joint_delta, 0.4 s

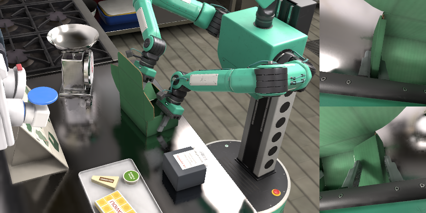R joints 117 36 -116 115 -105 59 -92, 609 -109 72, 51 13 -85, -1 -99 -16, 47. L joints 118 24 -123 111 77 -60 90, 606 84 25, 46 1 -89, 0 -100 -1, 9. Torso joints 527. Base. Camera 1344 1170 1115, -45 -66 -60, -85 53 5

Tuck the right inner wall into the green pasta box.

R493458469492475546502481 L499498495508466505525491 B500500500
